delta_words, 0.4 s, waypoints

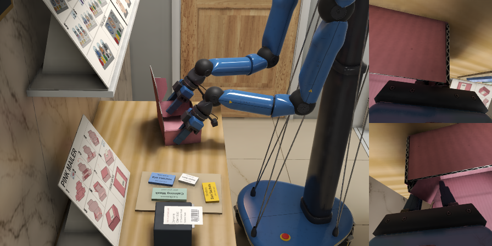R -56 1014 1725, -63 76 -12, 18 -1 -98, 44. L -20 1036 1525, -62 78 -12, 18 0 -98, 13. Base. Camera 1061, 0 53 85, 100 -1 0

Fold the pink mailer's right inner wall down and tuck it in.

R left 4 down 4 away 4 tipaway 0 close 33 L down 13 tipleft 1 close 3 B500500500
